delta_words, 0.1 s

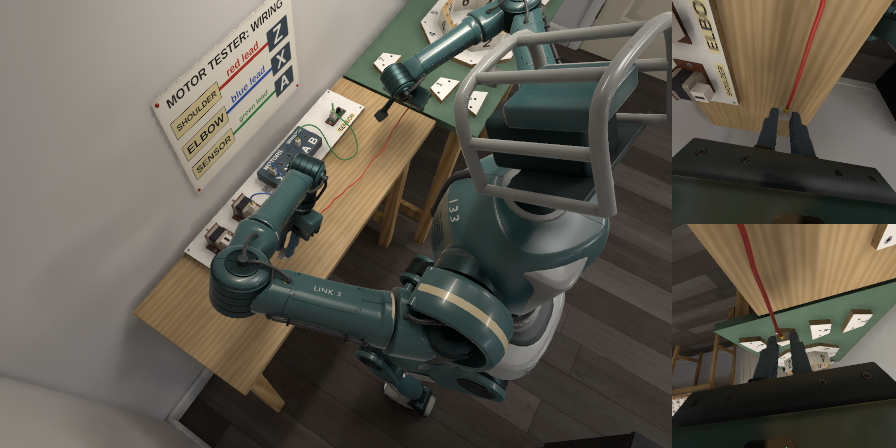R 210 903 871, 35 80 49, -81 -1 59, 17. L -115 903 428, -27 88 -38, 81 0 -58, 17. Base. Camera 1007, 0 88 48, 100 0 0

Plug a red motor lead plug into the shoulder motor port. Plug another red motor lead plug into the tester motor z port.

R left 13 up 46 near 8 tipnear 7 ccw 1 tipleft 4 close 17 L left 7 up 38 away 1 tipaway 7 ccw 1 tipright 5 close 17 B500500500
